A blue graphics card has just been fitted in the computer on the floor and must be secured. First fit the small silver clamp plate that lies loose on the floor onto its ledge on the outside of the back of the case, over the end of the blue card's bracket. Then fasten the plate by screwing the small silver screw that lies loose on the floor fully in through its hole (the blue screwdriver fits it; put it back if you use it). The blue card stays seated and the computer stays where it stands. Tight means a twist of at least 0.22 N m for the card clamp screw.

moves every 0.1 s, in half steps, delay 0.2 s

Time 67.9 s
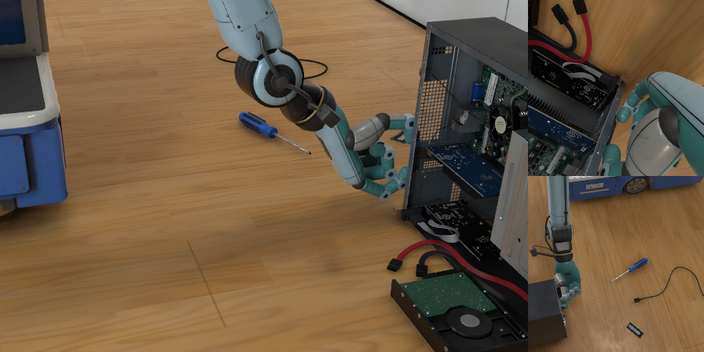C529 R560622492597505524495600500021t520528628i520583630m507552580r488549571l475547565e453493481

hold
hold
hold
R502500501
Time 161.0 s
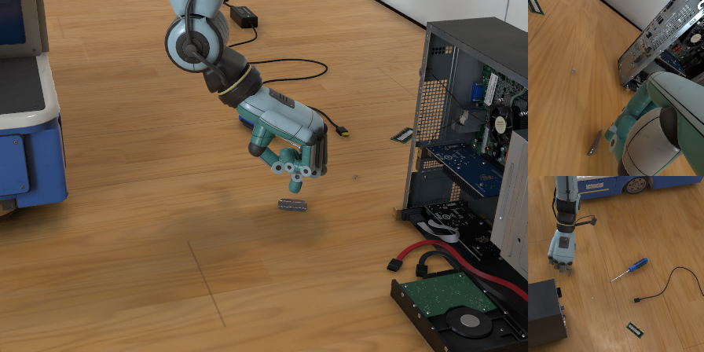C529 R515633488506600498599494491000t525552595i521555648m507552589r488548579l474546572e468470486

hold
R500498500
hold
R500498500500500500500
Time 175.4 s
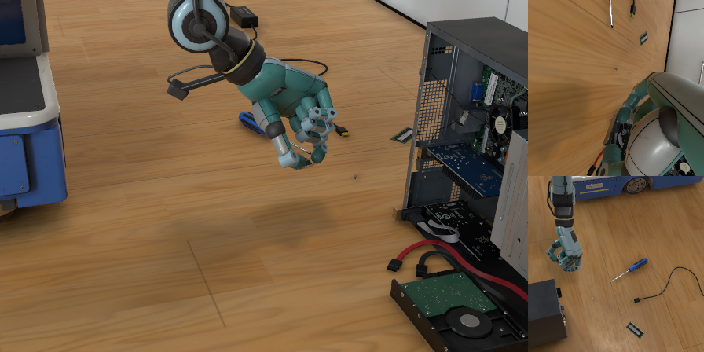C529 R522621481550569448550526583022t520528628i520583630m507553577r488549568l474549562e469462483

R520488498471464494500
R519490500471464494500
R519492500472466492500
R519492500470466491500
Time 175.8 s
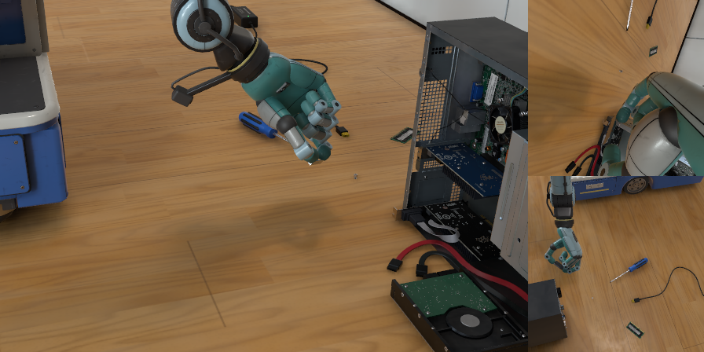C529 R526619481562559449534538586022t520528628i520583630m507553577r488549568l474549562e469462483

R519492500470466491500
R518494502470464491500
R520496503470464491500
R518498504470466491500
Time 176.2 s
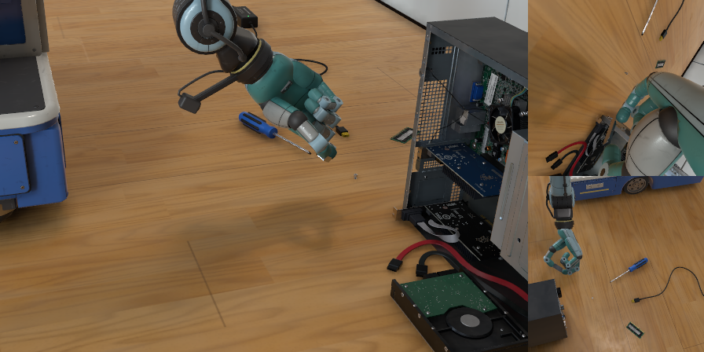C529 R529617481574548453520550584022t520528628i520583630m507553577r488549568l474549562e469463483

R518498504470466491500
R518498504469466493500
R518498504469466493500
R520500505470466491500
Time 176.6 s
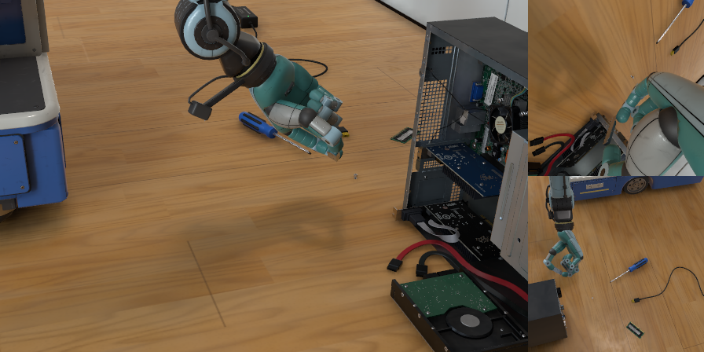C529 R532617482584538461508563577022t520528628i520583630m507553577r488549568l474549562e468465482

R522502506469466490500
R522504506469466490500
R522506506469466490500
R524506507469466490500
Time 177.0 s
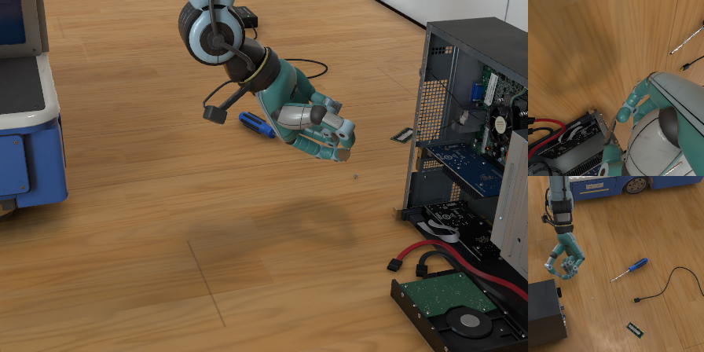C529 R536616483592528471498575566022t520528628i520583630m507553577r488549568l474549562e468468482

R524508510470468491500
R524510510470468491500
R526508511469468490500
R526510511469466490500
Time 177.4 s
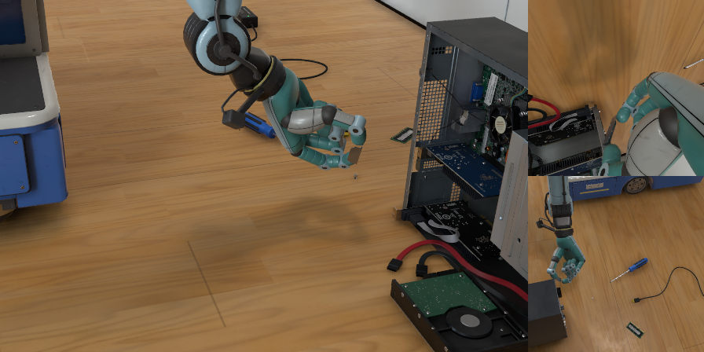C529 R540617485597519484492585552022t520528628i520583630m507553577r488549568l474549562e467471481

R525510513469466490500
R525512513470468488500
R523512512470468488500
R522514514470468488500
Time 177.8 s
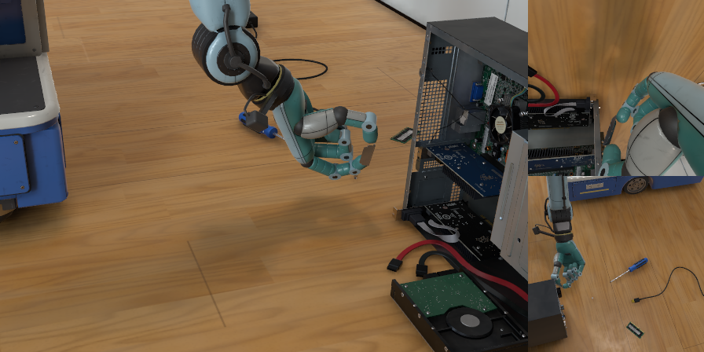C529 R544618488599512499489593536022t520528628i520583630m507553577r488549568l474549562e466475481

R523512512469468490500
R521516515467468489500
R521514515467468489500
R522516514471470489500
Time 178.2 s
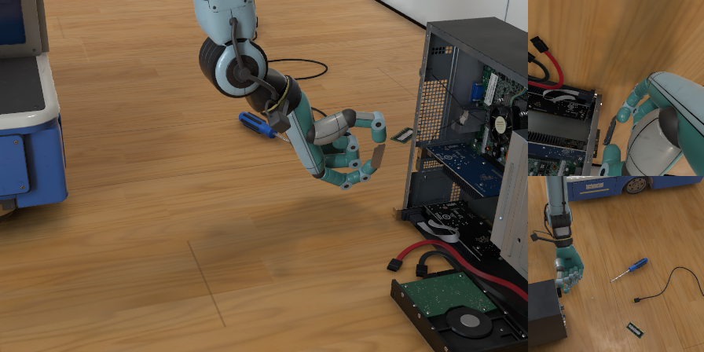C529 R548620491599507514490598518022t520528628i520583630m507553577r488549568l474549562e465480480

R529514513473474490500e469540497
R540510511481480493500e457546497
R553506509487488494500e461544499
R548500506e477532500
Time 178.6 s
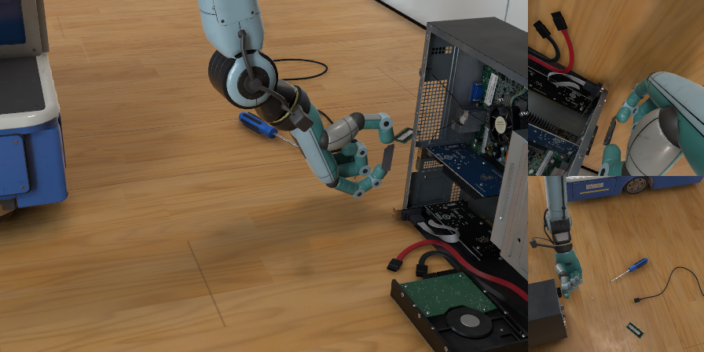C529 R552623493596505528495600502022t520528628i520583630m507553577r488549568l474549562e461487480

R534500502
R516498501
hold
hold
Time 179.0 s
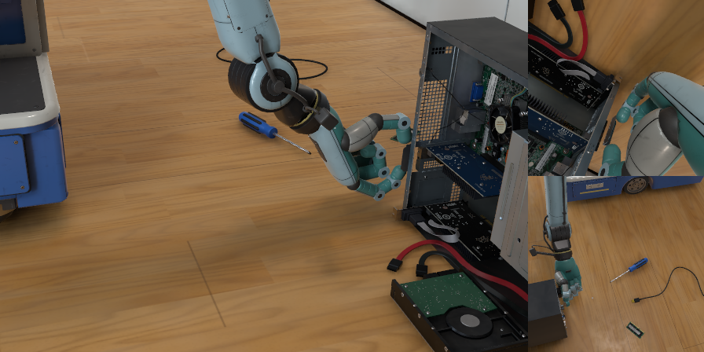C529 R558623494595504530496600499022t520528628i520583630m507553577r488549568l474549562e458491480

R502500497
R506498494
R508498491
R508498491
R507500493
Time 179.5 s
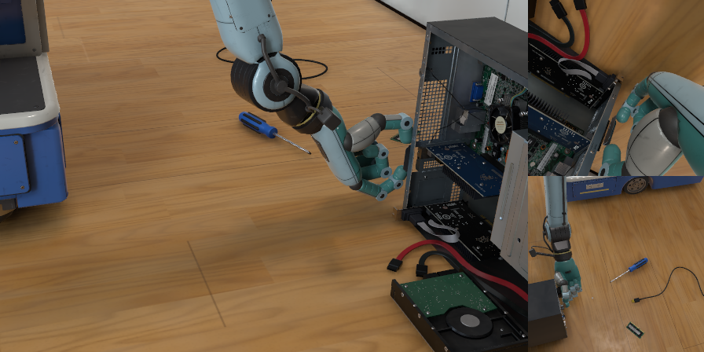C529 R558623494595504530496600499022t520528628i520583630m507553577r488549568l474549562e459491479

hold
hold
hold
hold
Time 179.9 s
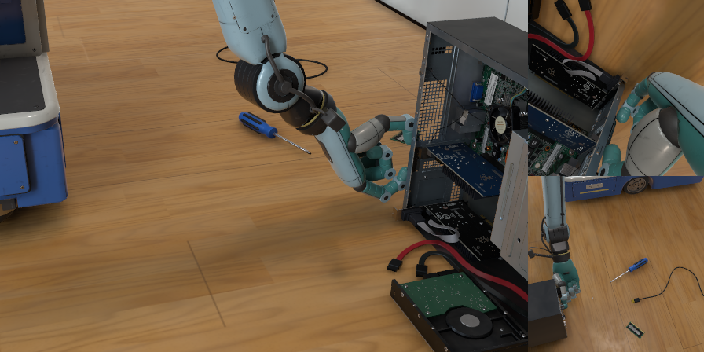C529 R559623493595504530496600499022t520528628i520583630m507553577r488549568l474549562e459491479

R503496499
hold
hold
hold
hold
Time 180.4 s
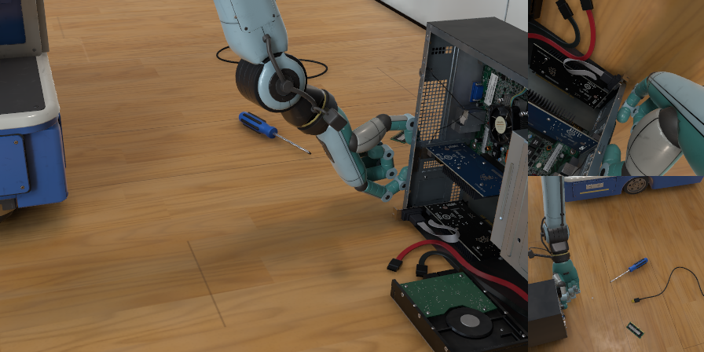C529 R560622493595504530496600499022t520528628i520583630m507553577r488549568l474549562e459491479

R500500500
hold
hold
hold
R502500501
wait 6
R502500501
hold
hold
hold
R500500500
hold
hold
hold
hold
R500498500
hold
hold
hold
R500500500t500502500r500501500
Rt500501500i501496498m500499502r500501501l501500501
Rm500499503r500500502l501499502
Ri500497499m500499504r500499503l501499503
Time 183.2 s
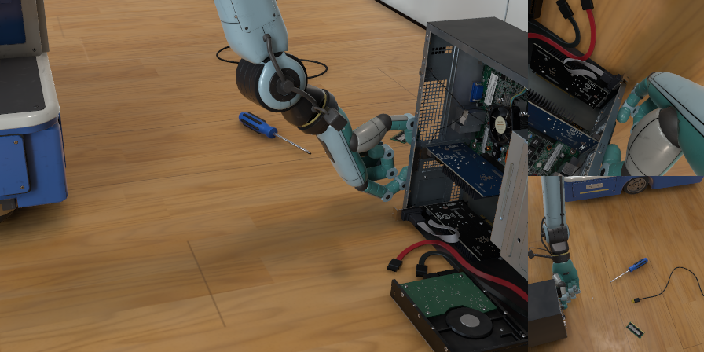C529 R560622493595504530496600499022t520528628i520582630m507553577r488550569l474549562e459491479

Rt500500499m500500504r500499503l500499503
Ri500498499m500500503r500500503l500499503
Rm500500503r500500503
Rl501500502
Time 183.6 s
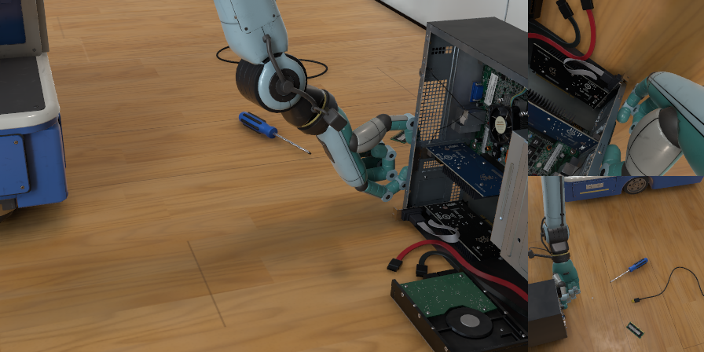C529 R560622493595504530496600499022t520528628i520582630m507552582r488549573l474548566e459491479

Rm500500502
Rr500500501
Ri500499499
Ri500499500
Rt500499500i500501500m500500499r500500499
hold
Rt500498500i500502500
Rt499497500i499504500m500500502r500499502l500499501
Rm500500503r500500502l500499502
Rt500499500m500500503r500500502
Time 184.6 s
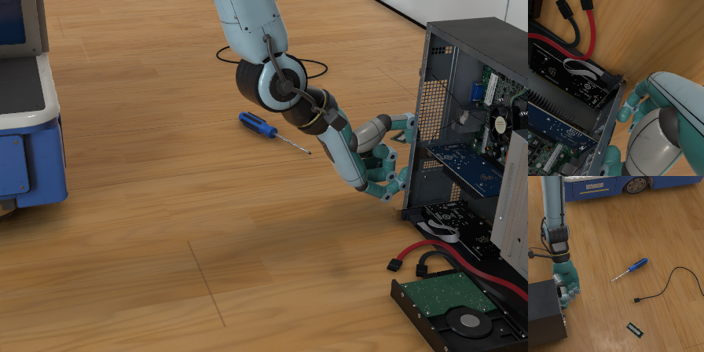C529 R560622493595504530496600499024t520526628i520584630m507552584r488549575l475547568e459491479

Rm500500502r500500502l500500502
Rm500500502
hold
Rr500500501
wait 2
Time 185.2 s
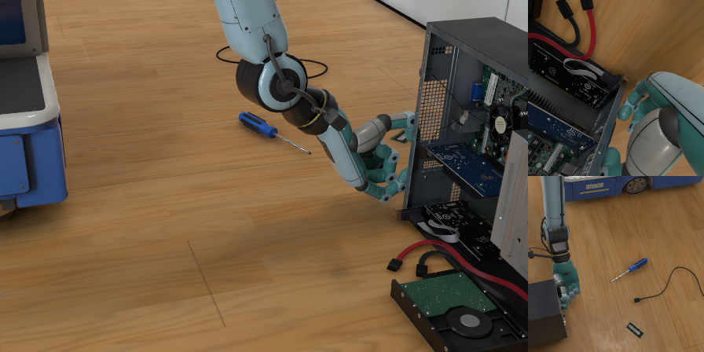C529 R560622493595504530496600499027t520524628i519587630m507552588r488548578l474547571e459491479

R494500510
R486500522
R478500529
R472500530
R469500528
R467498527
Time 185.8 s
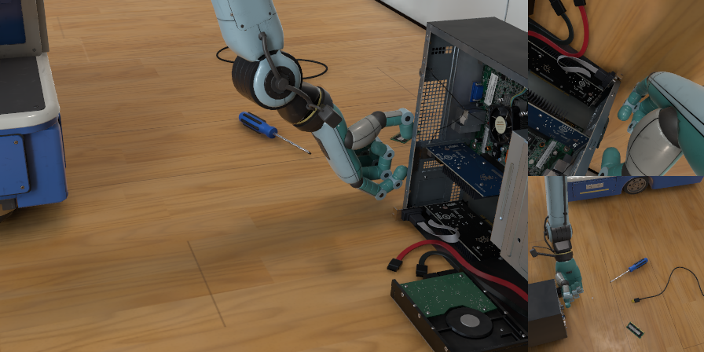C529 R557622496595504530496600499027t520524628i519587630m507552588r488548578l474547571e458490481

R467498527e475496518
R468498525e464502516
R475500518e466504510
Re478504505
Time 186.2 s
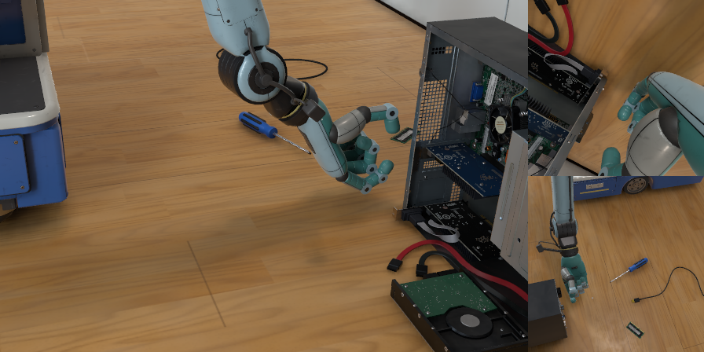C529 R552622500595505530496600499027t520524628i519587630m507552588r488548578l474547571e456489484

hold
hold
hold
hold
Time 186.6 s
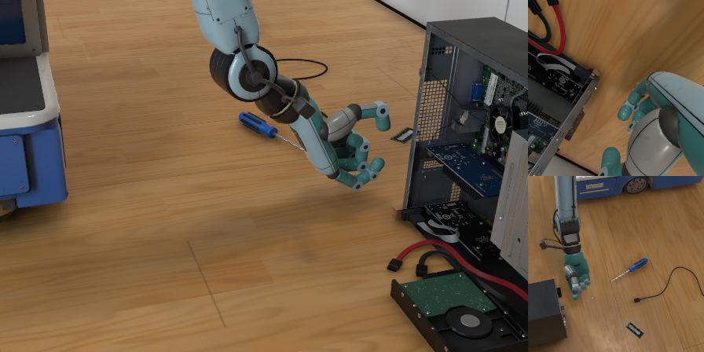C529 R550622501595504530496600499027t520524628i519587630m507552588r488548578l474547571e453489485

R499496502511510505500t500503500i500496499
R499492502523520509500t501507501i501493500
R499488502531528514500t501510500i501490500
R497486501535532515500t501510500i501490500
R494488501537534516500t500508500i500495500
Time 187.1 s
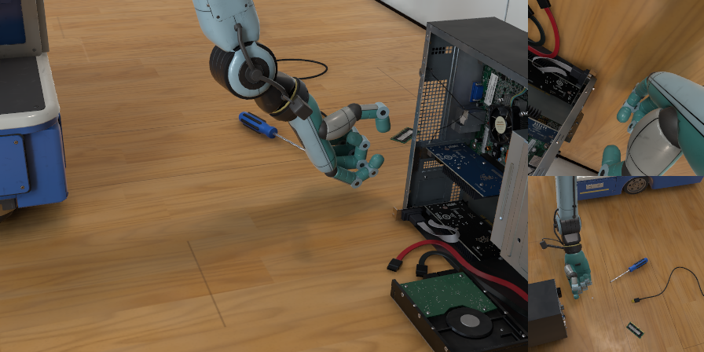C529 R550621501597505523493599508018t520530628i520580630m507552588r488548578l474547571e454487486

R496486502537534516500t500505500i501496500
R496488502537534516500t500497499i501496499m500500499r500500499l501500499
R496486502537534516500t500494500i500499500m499500500r500499500l501500500
R495488504537536516500t500498500i500499500m500500501
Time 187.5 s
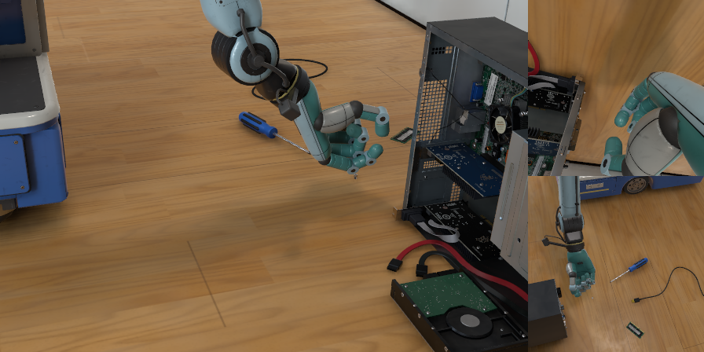C529 R550620501599511507487595529007t521538628i521573630m507552588r488548578l475547571e456482487

R494488506537536516500t500503500m500500501r500500501
R493490507537536516500t500505500
R491492506534536517500t500503499i500497499m500500499r500501500
R492492505534536517500t501507497i501492496m500500496r500500497l500500497
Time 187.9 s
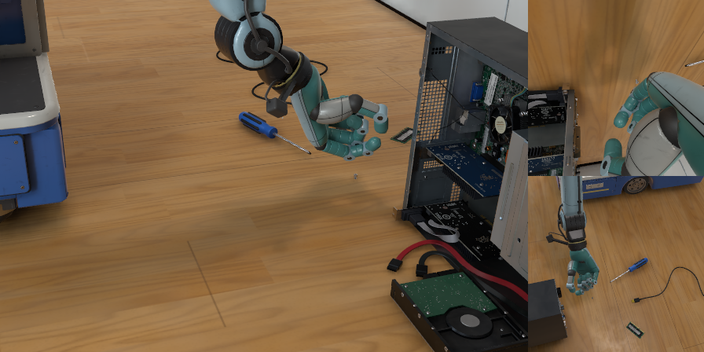C529 R549619501598520491487586550007t521537628i521573630m507552589r488548579l475547571e458478489

R495494504535536515500t500501500i500501500m500501500r499500500l500500501
R495496504535536515500m500500501r500500501l500500501
R495496504535536515500
R494498506535536515500m500500501
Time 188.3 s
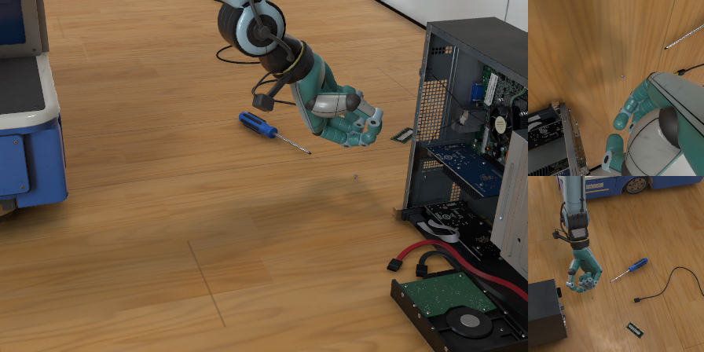C529 R547618501592531477492574567004t521540627i522571629m507552588r488548578l475547571e460474491

R492500505534536517500
R494502506534538517500
R496500507534538517500
R495502509535538515500
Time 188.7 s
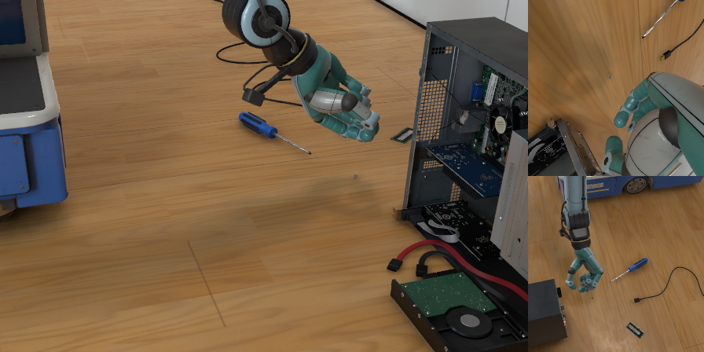C529 R546619501584543467501560580006t521539628i522573630m507552588r488548579l475547571e461471492

R495504509535538515500
R494506510534538514500
R494508510533538515500
R493508512533538515500
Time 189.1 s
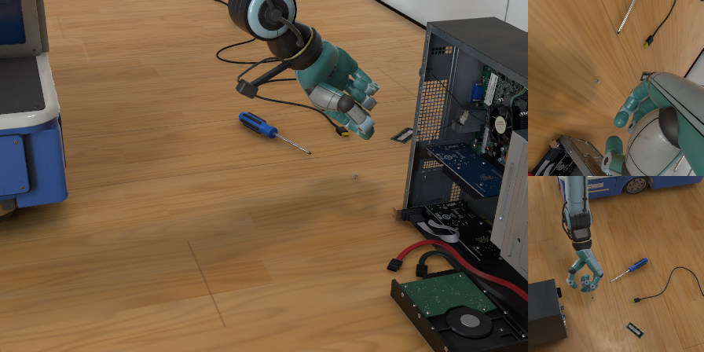C529 R545620502572557460514544589006t521539628i522573630m507552588r488548579l475547571e463470492

R494508513533538515500
R492510514533538515500
R493512515534540514500
R496512514534540514500
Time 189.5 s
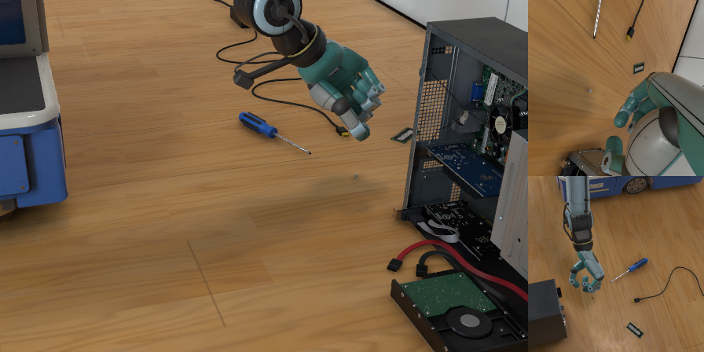C529 R543622504558570458529530591006t521539628i522573630m507552588r488548579l475547571e464469493

R496514514534540514500
R494514513533540515500
R496514514531540514500
R499514513531540514500
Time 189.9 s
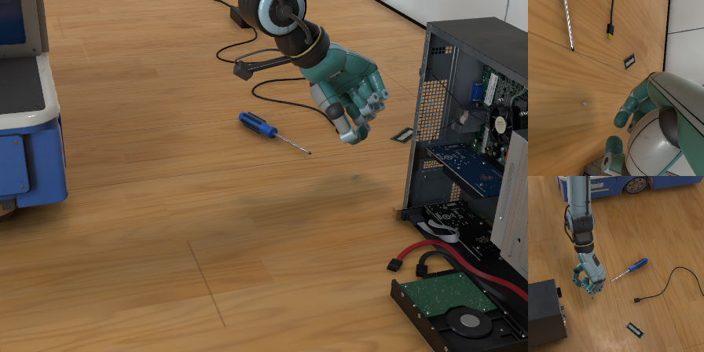C529 R542625506544581460547517587006t521539628i522573630m507552588r488548579l475547571e465470494

R499516513531540514500
R502516513531540514500
R503516511531540514500
R505516510532540513500
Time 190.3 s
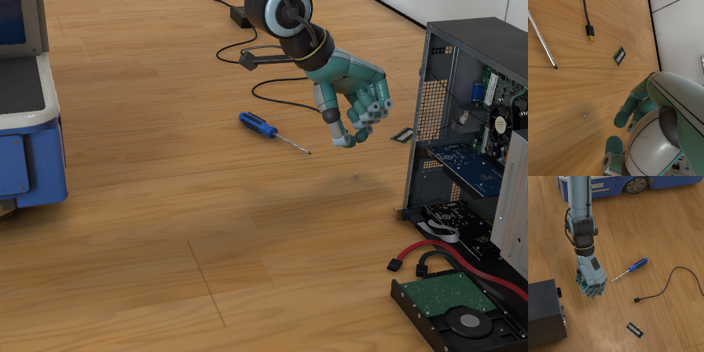C529 R541627508529590467563508577006t521539628i522573630m507552588r488548579l475547571e466471494

R505518510532542513500
R507516511532542513500
R506518513529542513500
R509514512529542513500
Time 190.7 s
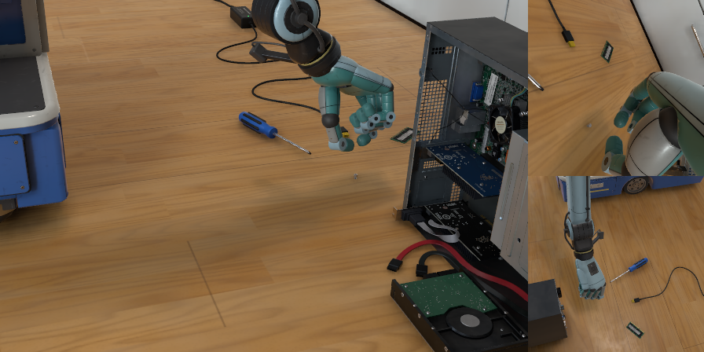C529 R541631510515596478578502562006t521539628i522573630m507552588r488548579l475547571e467474494

R509514512529542513500
R510514511529540513500
R510518511526538511500
R507536507520528510500
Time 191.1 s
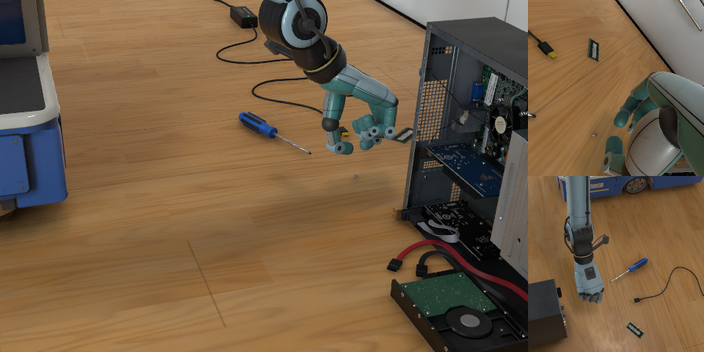C529 R542633513505600491590500543006t521539628i522573630m507552588r488548579l475547571e468477494

R504552505513518506500
R501546503
R500530500
hold
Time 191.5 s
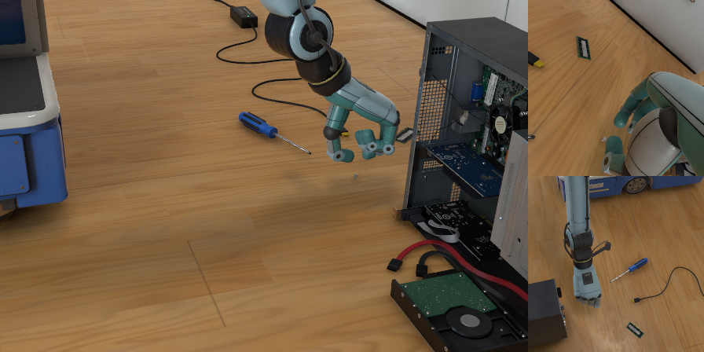C529 R542639514499600500595501531006t521539628i522573630m507552588r488548579l475547571e467485493

hold
hold
hold
R499506502
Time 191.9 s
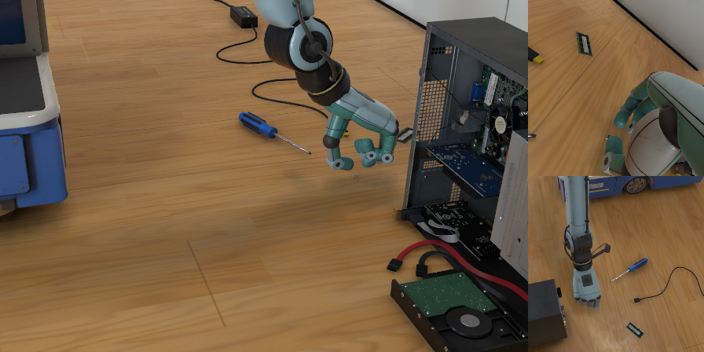C529 R542641514500600500595500531006t521539628i522573630m507552588r488548579l475547571e466486493

R499512502
R500518500
R500518500
R503516499
R500512500
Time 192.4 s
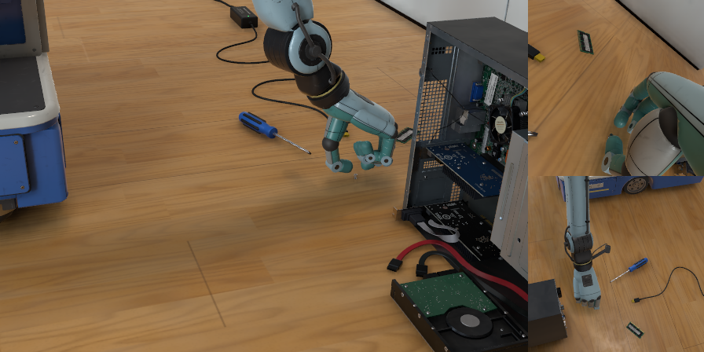C529 R542643514499600500595500531006t521539628i522573630m507552588r488548579l475547571e465489493

R500510500
R500504500
hold
hold
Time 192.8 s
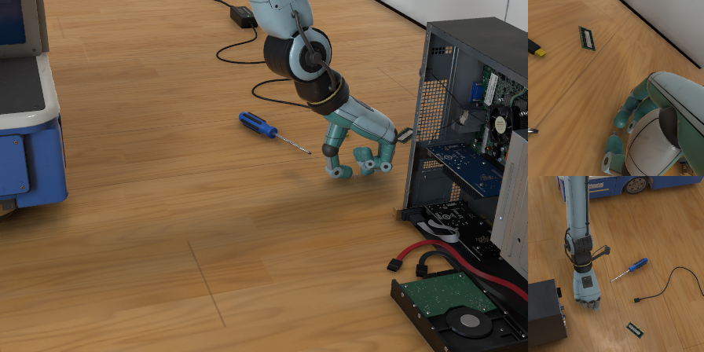C529 R542645514500600500595500531006t521539628i522573630m507552588r488548579l475547571e465491493

hold
hold
R500498500
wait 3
Rt500502500i500498500
Rt500505500i500495500
hold
Rt500504500i501495500
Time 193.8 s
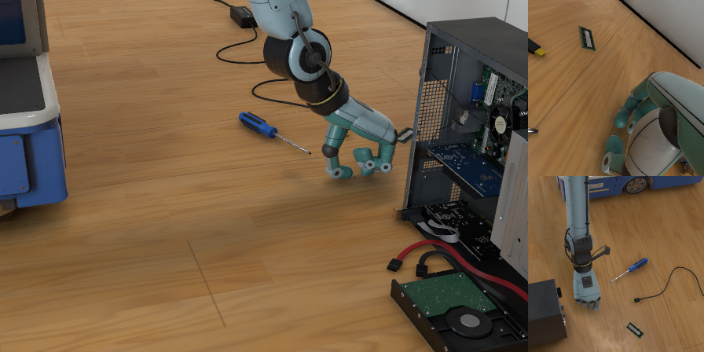C529 R542645514500600500595500531004t521540628i522572630m507552588r488548579l475547571e465491493

Ri501495500
Rt500503500i501495500
Rt500503500i500495500
Rt500504500i500496500
